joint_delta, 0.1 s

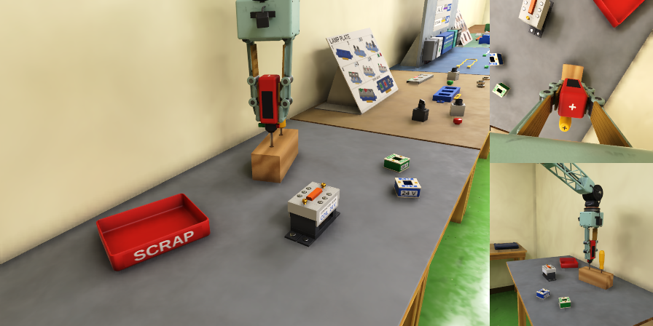R joints -13 61 52 0 66 -95, 1045 242 161, 1 0 -100, 95 31 1, 41. Torso joints 161. Base. Camera 575 903 393, 59 -70 -41, -78 -62 -6

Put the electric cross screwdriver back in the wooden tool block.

R500503508500487500489
